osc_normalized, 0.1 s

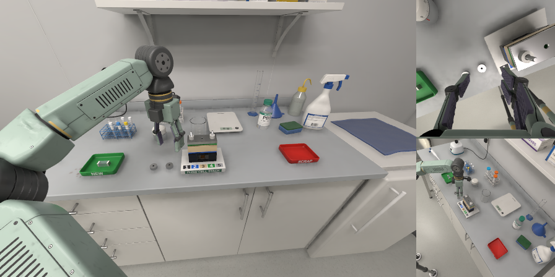R 675 -76 115, 0 -1 -100, -68 -73 1, 62. Base. Camera 238 -34 421, 76 -32 -57, -39 -92 0

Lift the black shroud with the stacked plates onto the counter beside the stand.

[-0.015, -0.080, 0.103, 0.005, -0.002, -0.250, -0.04, 0.000, 0.000, 0.000]
